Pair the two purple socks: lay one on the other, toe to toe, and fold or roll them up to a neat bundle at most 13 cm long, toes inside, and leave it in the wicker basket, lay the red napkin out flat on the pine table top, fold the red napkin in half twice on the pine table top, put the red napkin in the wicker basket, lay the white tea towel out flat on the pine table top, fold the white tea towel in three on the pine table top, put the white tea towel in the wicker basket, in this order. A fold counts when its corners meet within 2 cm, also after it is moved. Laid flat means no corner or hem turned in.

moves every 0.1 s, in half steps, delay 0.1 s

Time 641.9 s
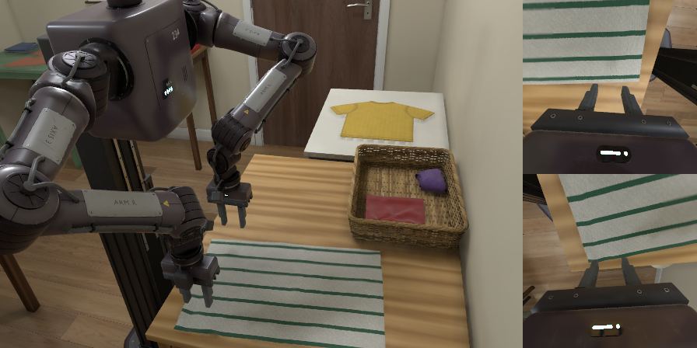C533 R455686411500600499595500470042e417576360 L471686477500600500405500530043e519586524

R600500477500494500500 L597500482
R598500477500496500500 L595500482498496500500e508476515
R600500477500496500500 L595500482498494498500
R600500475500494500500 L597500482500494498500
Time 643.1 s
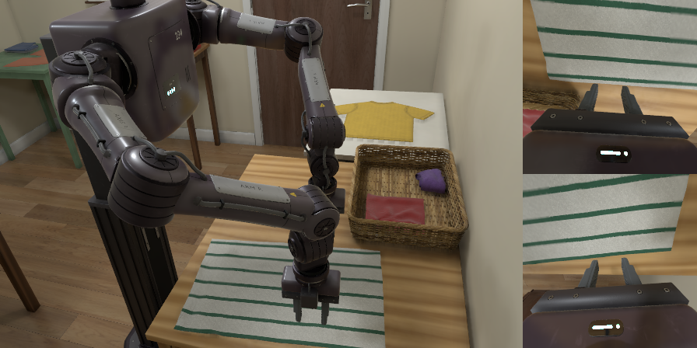C533 R515687396500600500598500480042e455579373 L529687465499600500402499521043e522577527

hold
hold
hold
hold
L498500504
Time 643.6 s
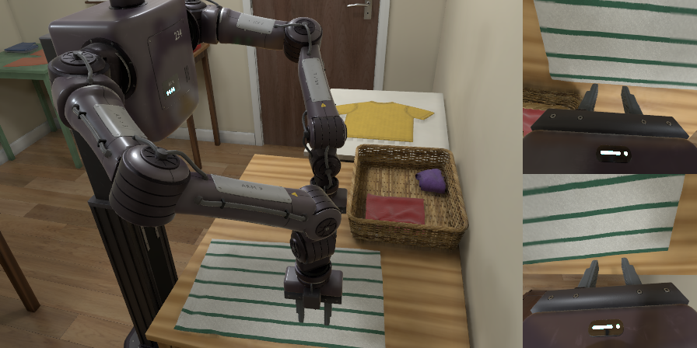C533 R515687396500600500598500480042e456579373 L529687465500600500402500520043e522577527

hold
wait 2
R498516502 L498516502
R498532504 L498532504
R498544504 L498544504e491524487
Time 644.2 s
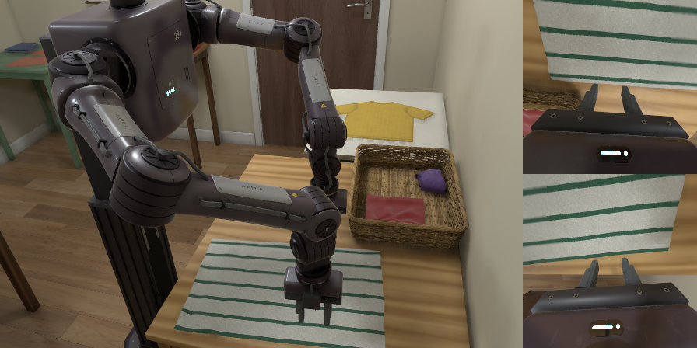C533 R515688396500600500598499480042e456580373 L529689465500600500402500520043e522578527

R498548504 L498550502e488526483
R497546506 L498546502e488528483
R498540504500500500500 L498540504e488526485
R498530502 L498530502
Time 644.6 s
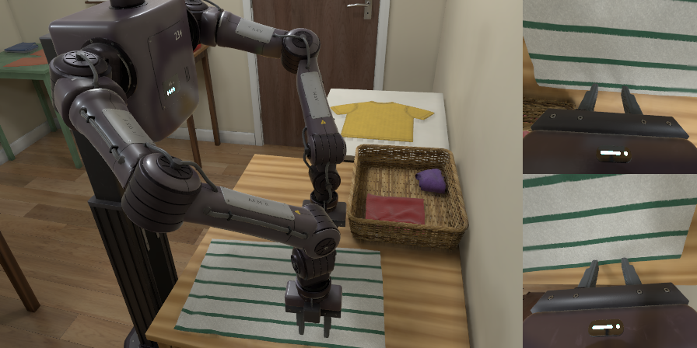C533 R515699397500600500598500480042e458585377 L529699466500600500402500521043e520584524

R498520502 L498522502
R496514502 L498514502
R498506502 L496508502
R498506502 L498506502498500500497
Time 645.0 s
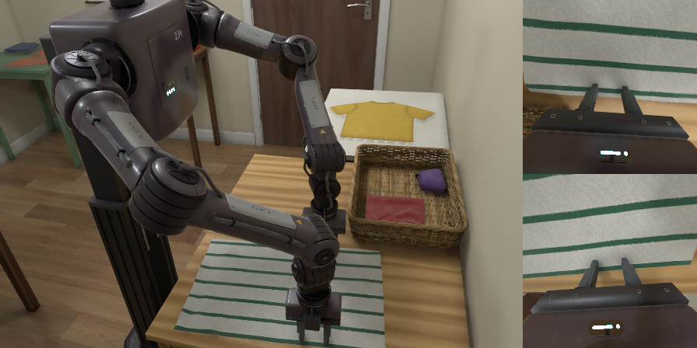C533 R515704397500600500598500480042e459588379 L529704465500600500402500520043e518587522

R498506502500500500490 L498506502500500500490
R498506502500500500490 L498508502500500500490
R498506502500500500490 L498508502500500500490
hold
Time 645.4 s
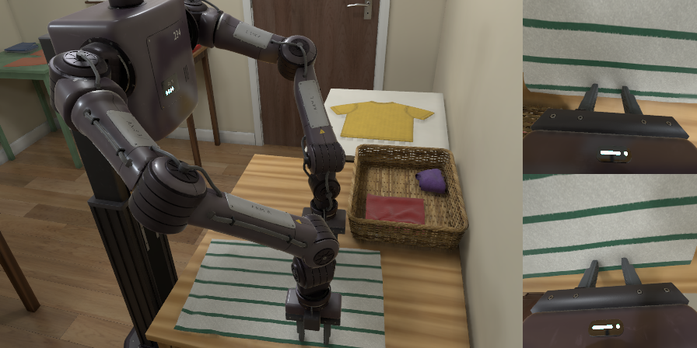C533 R515704397500600500598500480042e460588379 L529704465500600500402500521043e518587522

L498506502500500500490
R498506502500500500490 L498506502500500500490
R498506502500500500490 L498506502500500500490
R498506502500500500490 L498506502498500500490
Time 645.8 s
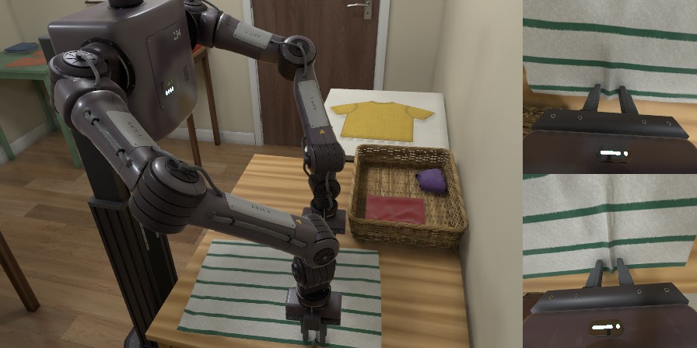C533 R515704397500600500598500480023e460588379 L529704465500600500402500521033e518588522

R496506502500500500490 L498506502498500500490
R496506502500500500493 L498508504500500500490
R496506502500500500493 L498508504500500500490
L498506504500500500490
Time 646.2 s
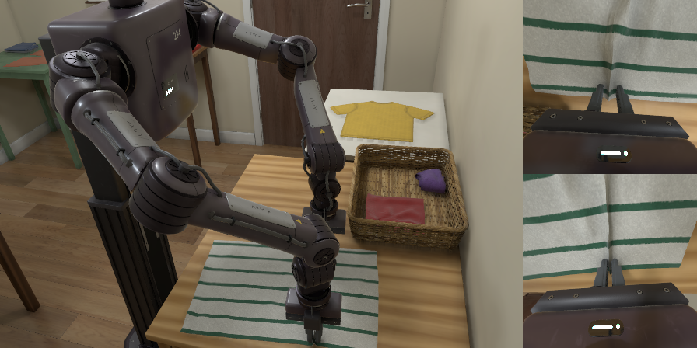C533 R515704397500600500598500480004e460588379 L529704465500600499402500521021e518588522

L498506504500500500493
L498508504500500500494
hold
hold
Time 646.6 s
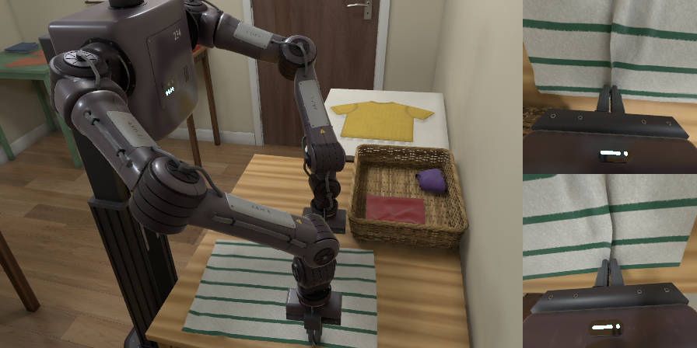C533 R515704397500600500598500480004e460588379 L529704465500600499402500521003e518588522

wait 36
R482484504 L485486506
R471462507502500500500 L471462509498500500500
R463440508502500498495 L461440510
R451430511502500498500 L451432513496498498500e518458532
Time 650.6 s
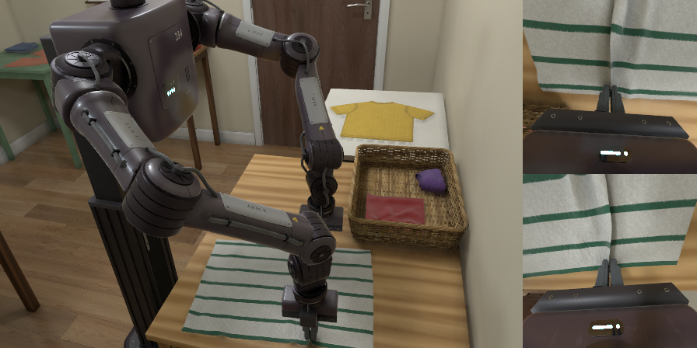C533 R513701397500600500598500480003e456586376 L527701466500600499402500521003e520585526

R445432512504500498500 L445434514e513462531
R439440515504500498500 L441440514496500498500e509472527
R437446515504500498500 L435448513
R433452515502500496500 L431454515496500498500
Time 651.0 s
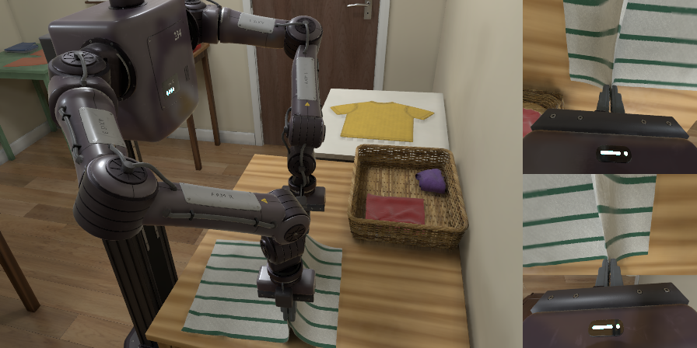C533 R501686400502600502598498480002e444578366 L515686468501600496402502520003e523577533

R427462516502500496500e437476477 L427462518496500496500
R423470518504498496500 L423468518495500494500
R420480519503500494500 L419480517495500494500
R417492517503500492500 L418492519495500494500
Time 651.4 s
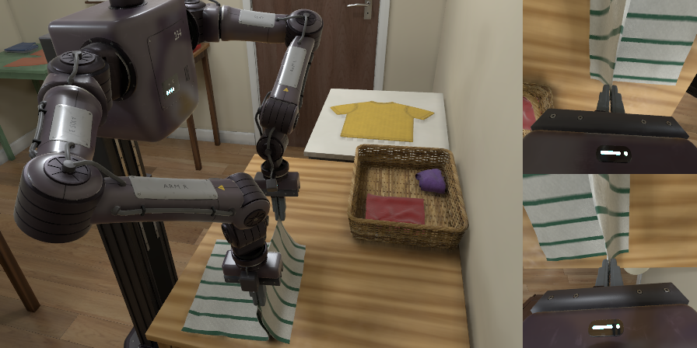C533 R485677403506600504598495480002e429573361 L499677472504600493402506520003e524575537

R419502517501500492500 L418502519495500494500e496518478
R420512519501500492500 L420514519495502494500e490524465
R422524518503498490500 L421524516495502492500
R425534518503498490500 L423534516495500492500
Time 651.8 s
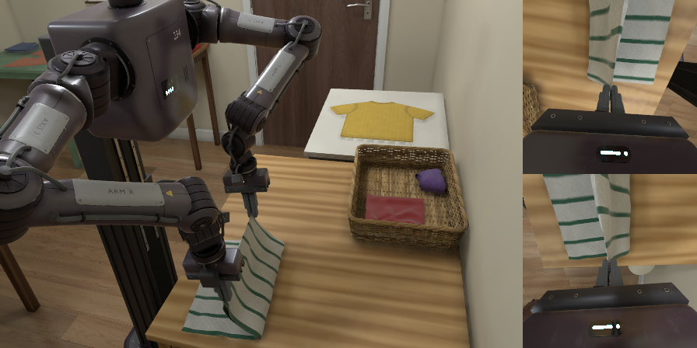C533 R467678407512599506597489480002e410571360 L481678475509599489403511520003e522579532

R431542517501500490500 L429542516495500490500
R437546515501500488500 L435548515495500490500
R445548512501500488500 L445550514495500490500
R455548509501500490500 L455548513495500492500
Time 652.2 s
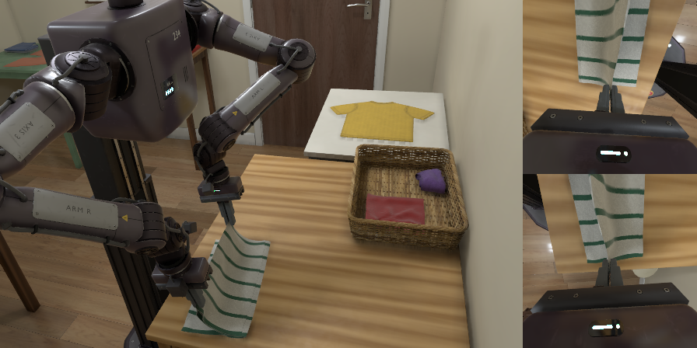C533 R452687410520598507596482480002e397570361 L466687478515598485404518520003e517591522

R467540508501498492500 L467542510495502494500e474532479
R477534507499498492500 L477536507495502494500e478524480
R483530506499500492500 L481530506497500494500e480524484
R483528506 L481526506498500496500
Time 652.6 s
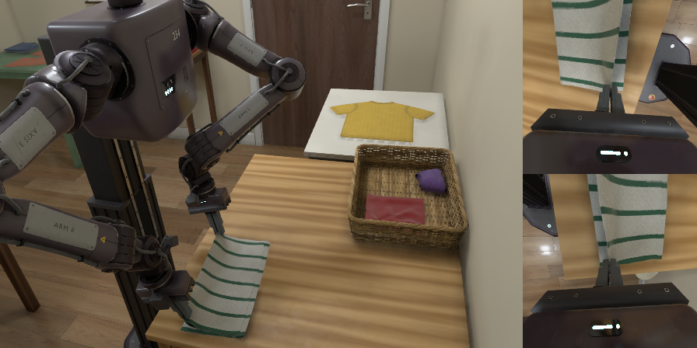C533 R444696411526596508595476481002e398572361 L458696480521596482405524520003e511600517

R487520505502500496500 L486520503
R492512505 L490514503500500498500e493516507
R496504502e496506502 Le495514511
hold
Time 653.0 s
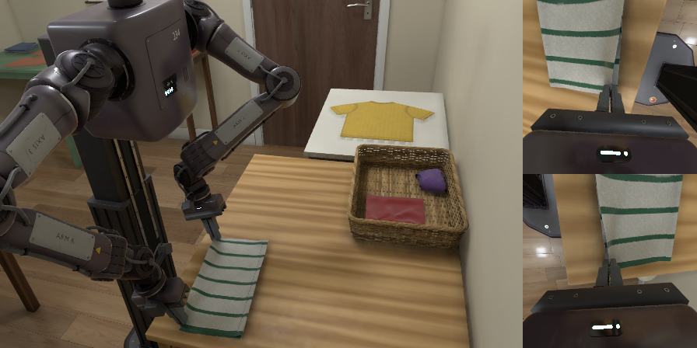C533 R441701412529595508594473481002e400575361 L455701480523595481406526519003e507604516

hold
hold
hold
R498500502500500500520 L498500502498500500519
hold
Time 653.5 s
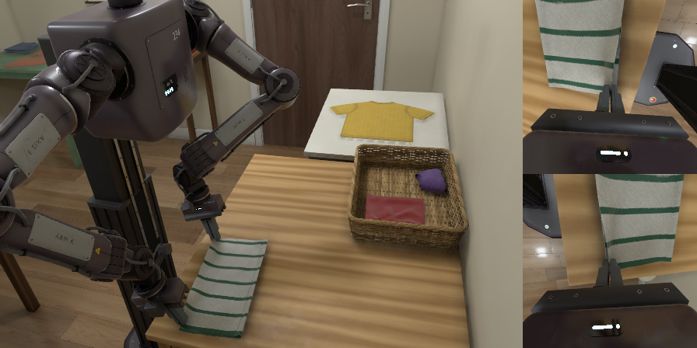C533 R441701412528595508594474481002e399576362 L455701480523595481406527519003e507605517

hold
hold
hold
hold
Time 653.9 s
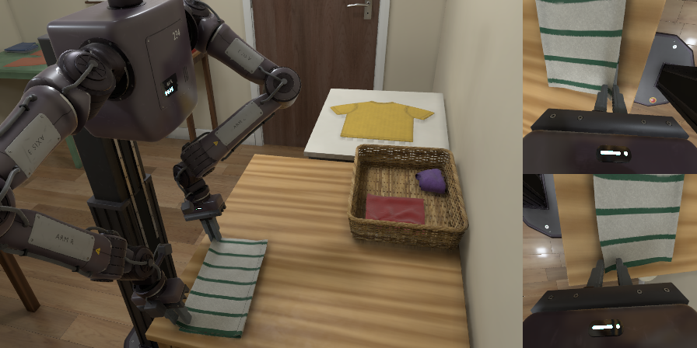C533 R441701412528595509594474481022e399576362 L455701480523595480405527519016e507605517

R498498502 L498498502
R490496505 L490496505
R481492506 L481494506
R477484509 L476486505
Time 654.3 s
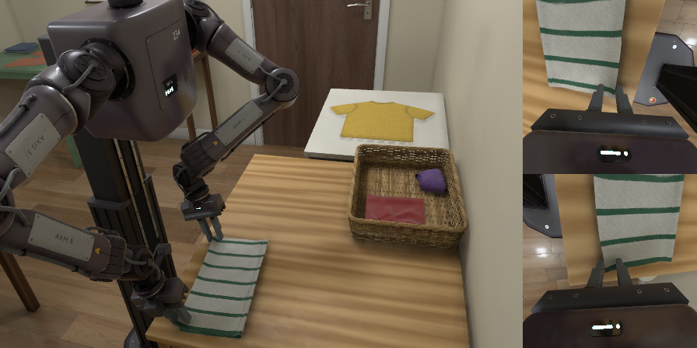C533 R440701412528596509595474481022e399575362 L454701481523595480405527519022e507605517

R481476510498500504509 L478478502502500504510
R503468512499500512500 L499468492505500512500
R530462513502500520520 L524462483508500517521
R550460515503500526500 L541462473509500523500e547442525
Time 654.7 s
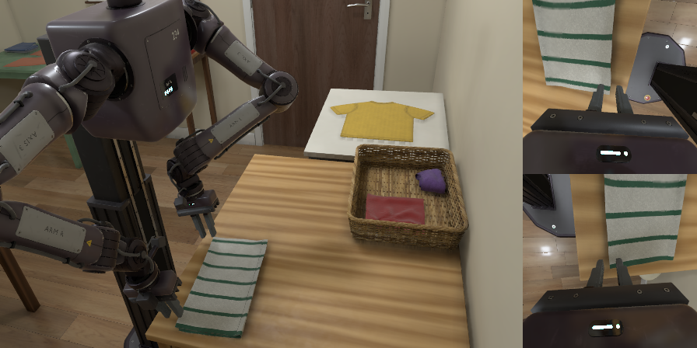C533 R437696414525597508595477481022e396572362 L451696480519597482404522519022e506607519

R560462514501502528513 L549462469509500527511e546438531
R549468507499502524500 L541468473506500521500
R533478505500500518500 L526478483504500516500
R515488504 L511488493503500508500
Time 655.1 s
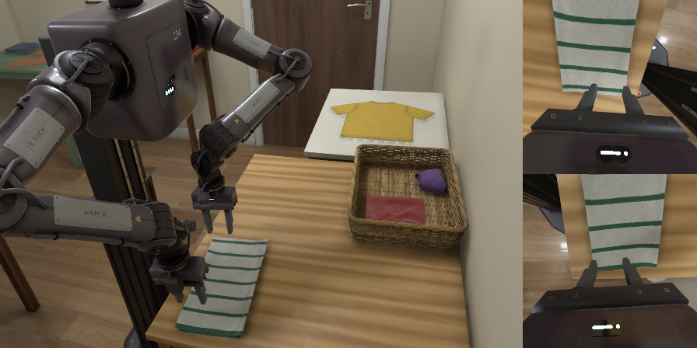C533 R449688416506599509598496480047e406575360 L461689474502599489402504520047e515596525

R502494502498500502500
hold
hold
hold
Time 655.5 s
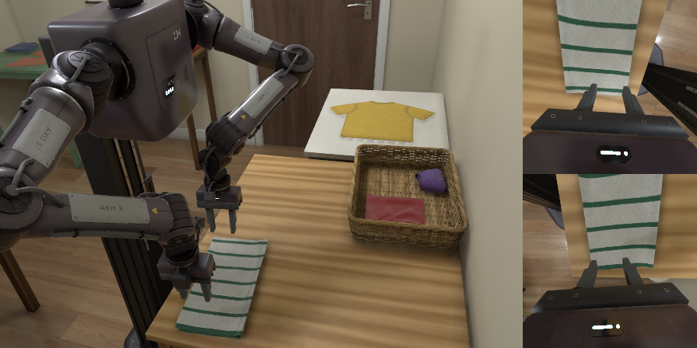C533 R450687416502600509598500480047e409576360 L462687473498599490402500520047e516594526

hold
R500500502 L500500502
R500500504 L500500502
hold
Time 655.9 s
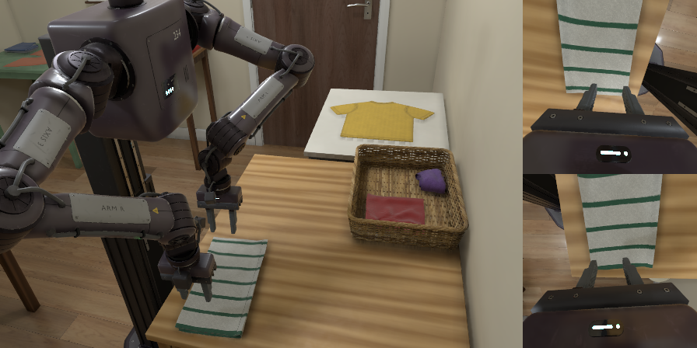C533 R451687416502600509598500480047e410576360 L462687473498599490402500520047e516594526

hold
R522506498500500502500 L522508496500500502500
R546516495500500504503 L545516489500500504500
R562522495501500506500 L561520483501500506500
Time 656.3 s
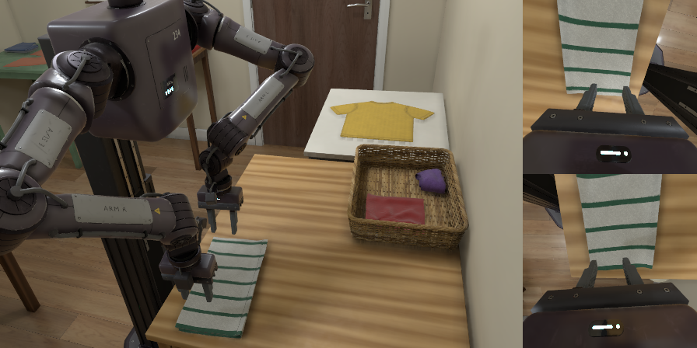C533 R453688416502600509598500480047e412577360 L464688472498599490402500520047e517594528

R570524495501500506500 L568524481501502506503
R570526493501500506500 L568528481501502506500e507488507
R562528493501498506500 L561530483501500506500
R546534495 L543534487500500504500
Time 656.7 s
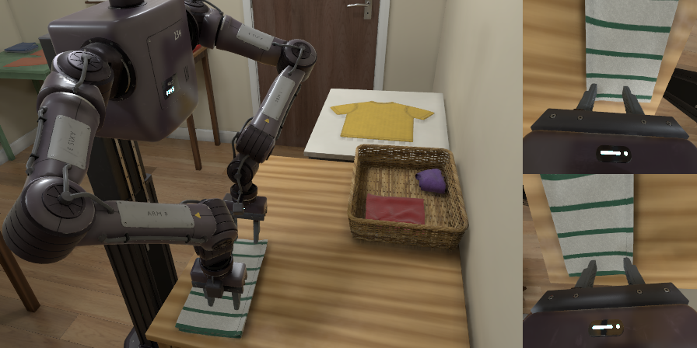C533 R468694414497599510598505480050e426583363 L479694468493599491402495521050e518592531

R528538497500500502500 L527538493
R510536499 L512536499
R502528502 L500530502
R496518502 L498518502
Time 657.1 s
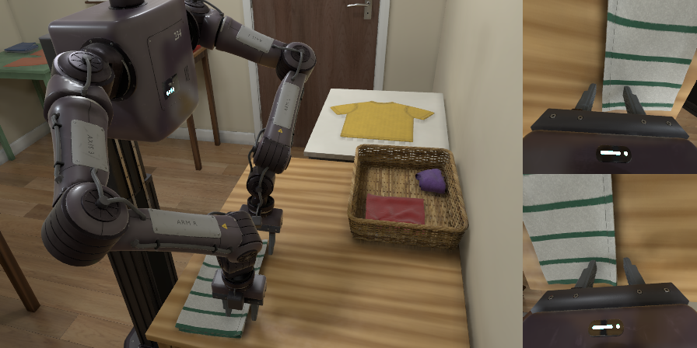C533 R475702413495599511598508480050e434588366 L486702466491599492403493521050e517594530

R498510502500500500492 L498510502498500500492
R494508503 L494508503
R490508503500500500484 L490508503500500502483
R486508503 L485508506
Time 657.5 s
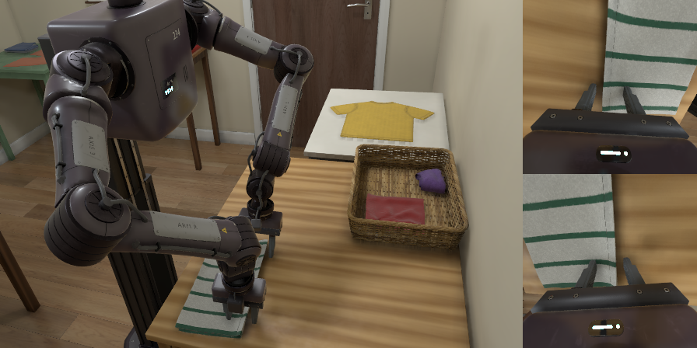C533 R475704413495599510598507480050e434590366 L486704466492599491402494521046e517595530

R479506506500500504489 L479506506500500504490
R475506507 L475506509
R480506504502500502490 L481506506500500502490
R482506504 L485506506500500502490
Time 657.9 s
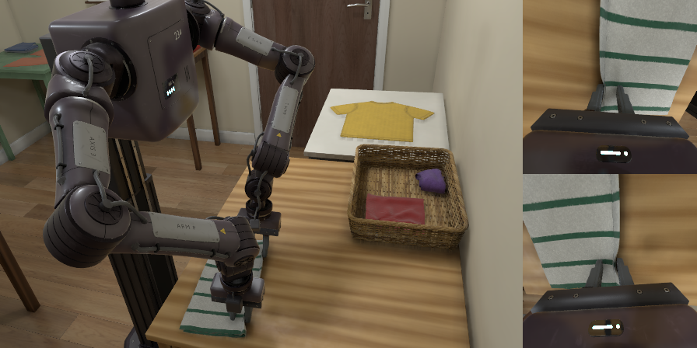C533 R474704414496599510598506480026e433590366 L484704466491599491402493521024e516596530

R486506501500500500492 L491508507502500500492
R484506502 L491508507500500500493
R484508500498500502495 L493508507500500500495
R484506500498500502495 L489508507
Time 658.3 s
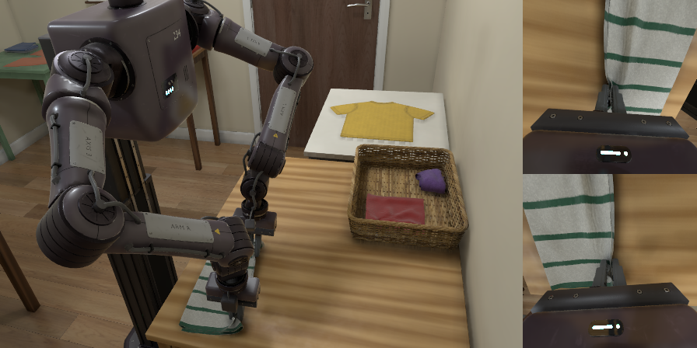C533 R472704415496599511598506481009e432589366 L482704466491599491402493521006e516597530

R484508500 L487508507
hold
R488506497
R488500497 L495500507
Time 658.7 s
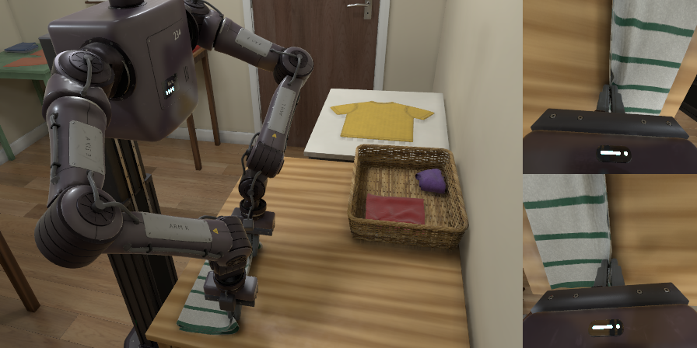C533 R471704415496599511598507481005e431589365 L481704466491599491402493521003e516597530

R490492497 L495490507e504490498
R494482497500500500490 L499480506
R496478498 L498476504
R498480500498500500500 L498480504
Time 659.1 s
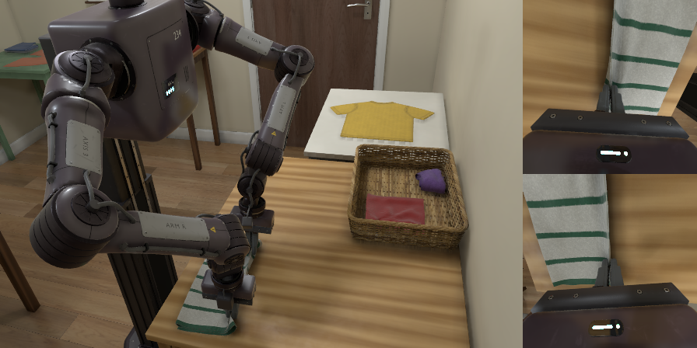C533 R469701415495599512598507481003e430588365 L480702467491599491402493521003e517595530

R498486500 L498488504
L498494504
hold
hold
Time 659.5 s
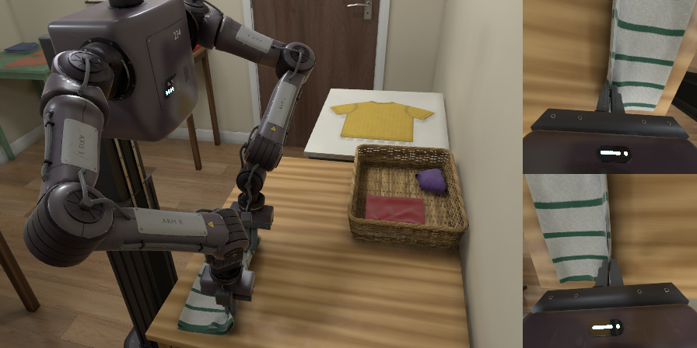C533 R469699415495599511598507481003e429587364 L480699467491599491402493521003e517594531

hold
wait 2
R500472502 L502472504
R504444502 L506444503
R512426503498502500500 L517428504500502498500
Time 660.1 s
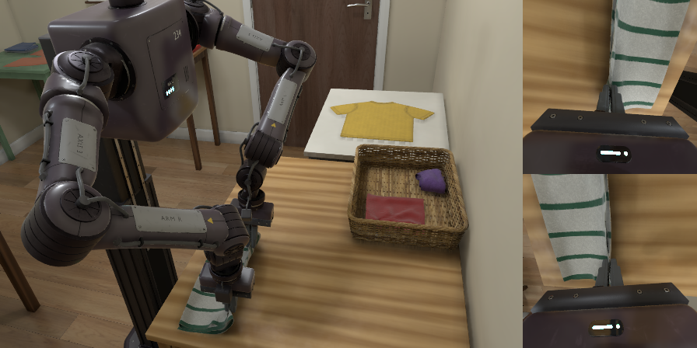C533 R470695415495599511598507481003e428586364 L481694467491599491402493521003e518593531

R521420504500504498500 L525422505500504498500e519448510
R531418505500506498500e507470493 L539420506500504498500
R537422504498506498500e518472496 L547422505500506496500
R541424506498506496500e522474500 L551424505500506496500
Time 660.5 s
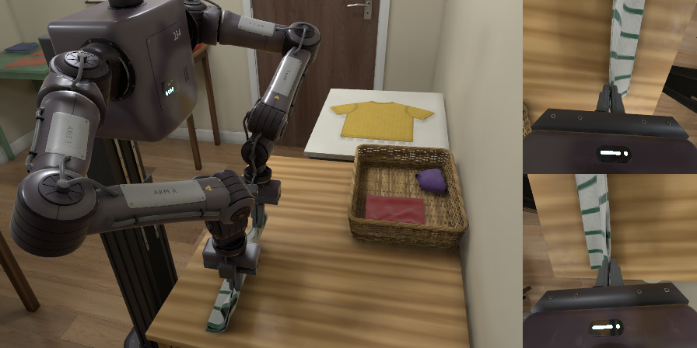C533 R475677415497599511597505477003e427579362 L488677467492599490403495523003e522582535

R541424508498506496500e524478501 L553426506502506496500
R543424507498506496500 L553424506502506496500
R543426505498506496500e530470503 L553426504500506496500
R539428506498506496500e530458503 L549430505500506496500
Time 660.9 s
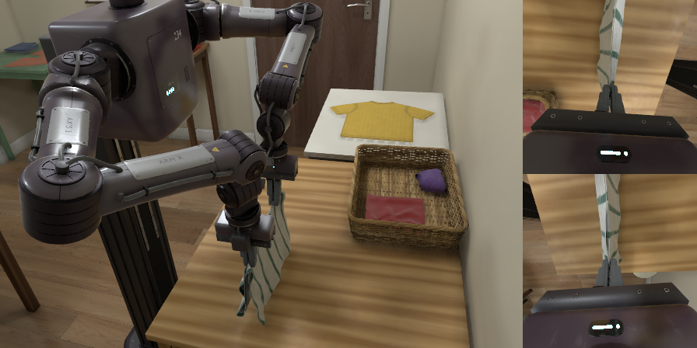C533 R485661416501599510596502473003e431574362 L499661467495599490404498528003e524571540

R531434507498506498500e531454505 L541436506500504496500e502448516
R519450504e521462504 L527450505500502496500e498444504
R510466503500502500500e512476503 L512468503500502498500
R502484502e508488499 L504484502
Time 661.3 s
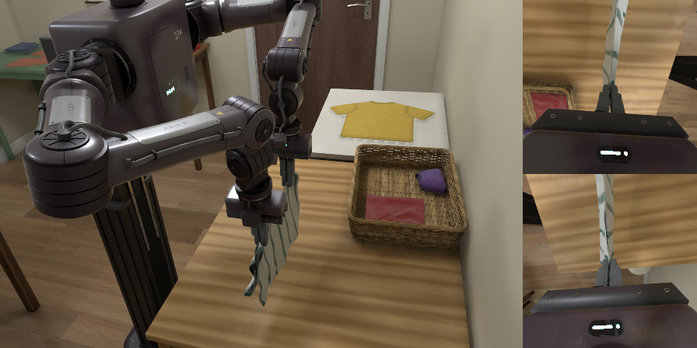C533 R491648417503600509595500470003e436565362 L507648468497599490405500530003e524559544

hold
R498500502
hold
hold
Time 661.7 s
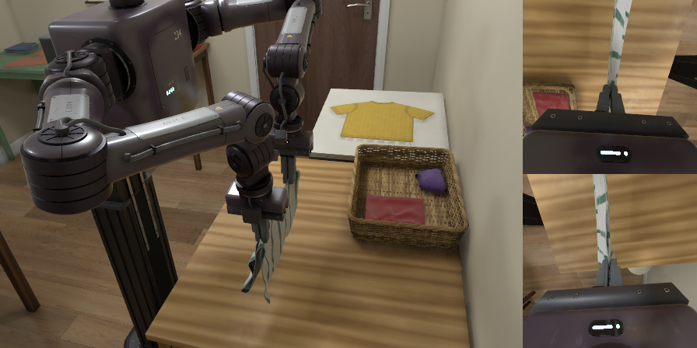C533 R491647417503600510595500469003e437564362 L508647468497599490405500531003e524558544

hold
hold
hold
hold
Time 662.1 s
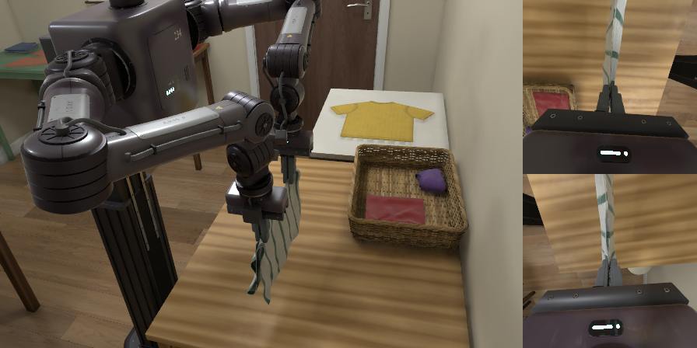C533 R491647417503600509595500469003e437564362 L508647468497599490405500531003e524558544

hold
hold
hold
hold
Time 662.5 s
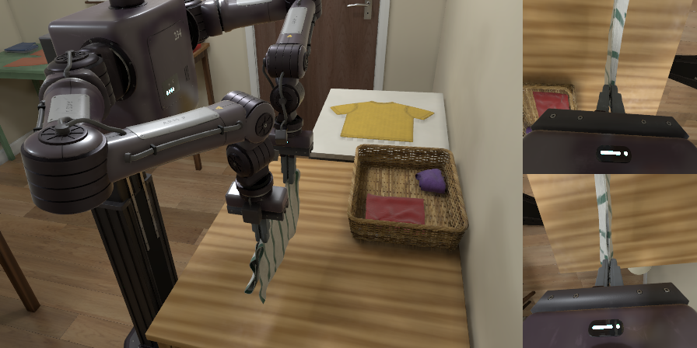C533 R491647417503600510595500469003e437564362 L508647468497599490405500531003e524558544

hold
hold
hold
hold
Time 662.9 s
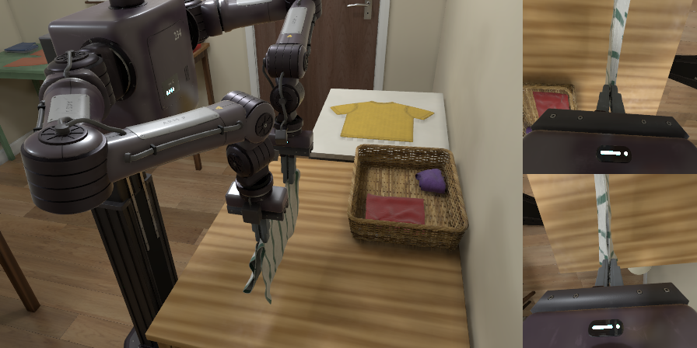C533 R491647417503600510595500469003e437564362 L508647468497599490405500531003e524558544

hold
hold
hold
hold
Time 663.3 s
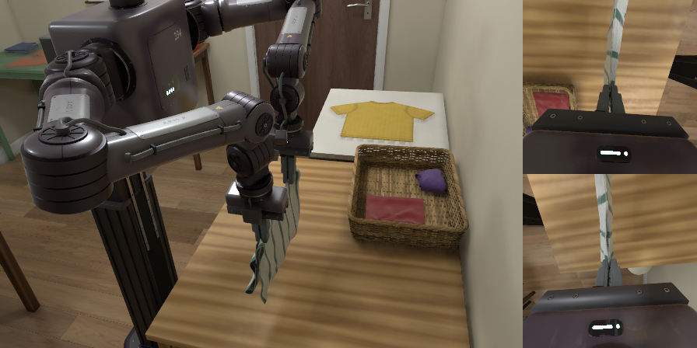C533 R491647417503600510595500469003e437564362 L508647468497599490405500531003e524558544

hold
hold
hold
hold
hold
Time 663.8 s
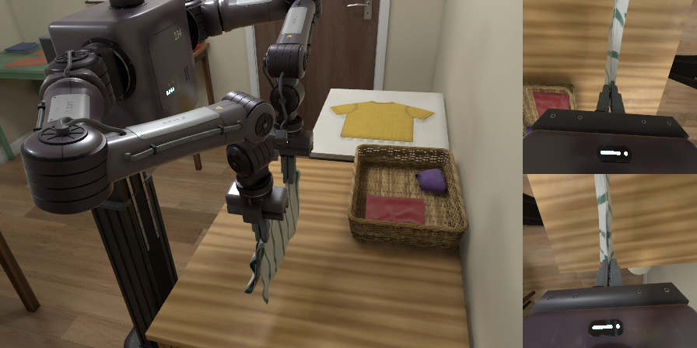C533 R491647417503600510595500469003e437564362 L508647468497599490405500531003e524558544

hold
B500501500
B500509500
B500522500
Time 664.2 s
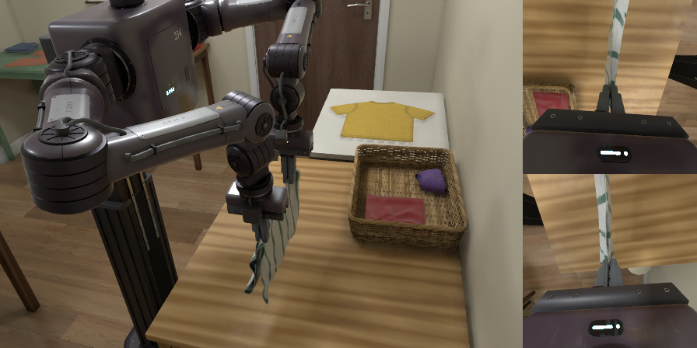C533 R491647417503599510595500469003e437564362 L508647468497599490405500531003e524558544

B500536500
B500546500
B500553500
B500556500
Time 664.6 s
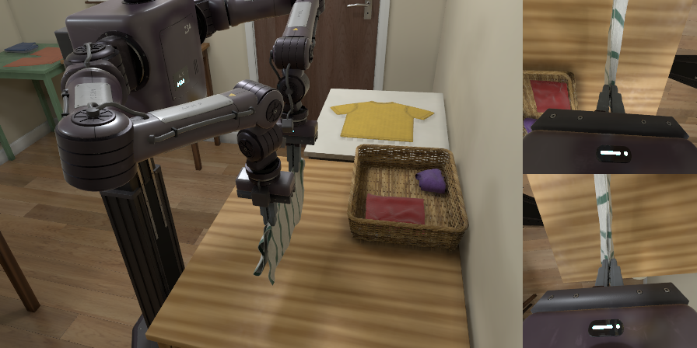C533 R497647434503600510595500469003e442564376 L513647484497599490405500531003e529558558

B500555500
B500549500
B500539500
B500526500
